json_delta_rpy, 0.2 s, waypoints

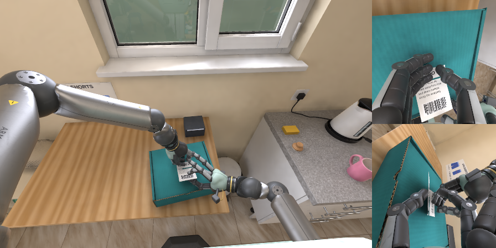R 391 -45 142, 34 92 -20, 37 7 92, 18, tips 0 -20 145, 23 102 130, 0 16 146, -23 102 129. L 488 -22 117, 7 -32 -94, -4 -95 32, 4, tips 0 12 145, 23 -10 147, 0 -10 147, -23 -8 146. Base. Camera 131 -5 769, 66 -4 -75, -6 -100 0

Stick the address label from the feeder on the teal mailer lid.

{"right": {"position": {"x": -1.9, "y": -0.3, "z": 0.3}, "grip": 0.17, "thumb": {"thumb_x": 0.0, "thumb_y": -1.6, "thumb_z": 0.0}, "index": {"index_x": 0.0, "index_y": 0.3, "index_z": -0.3}, "middle": {"middle_x": 0.0, "middle_y": 2.0, "middle_z": 0.0}, "ring": {"ring_x": 0.0, "ring_y": 0.1, "ring_z": -0.1}}, "left": {"position": {"x": 0.0, "y": 0.4, "z": -3.8}, "rotation": {"roll": 0.1, "pitch": -0.2, "yaw": 0.0}, "grip": 0.05, "thumb": {"thumb_x": 0.0, "thumb_y": -0.4, "thumb_z": 0.5}, "index": {"index_x": 0.0, "index_y": 0.1, "index_z": 0.1}, "middle": {"middle_x": 0.0, "middle_y": -2.5, "middle_z": 0.8}, "ring": {"ring_x": 0.0, "ring_y": -9.8, "ring_z": 3.8}}, "base": {"forward": 0.1, "left": 0.0, "turn_left": 0.0}}
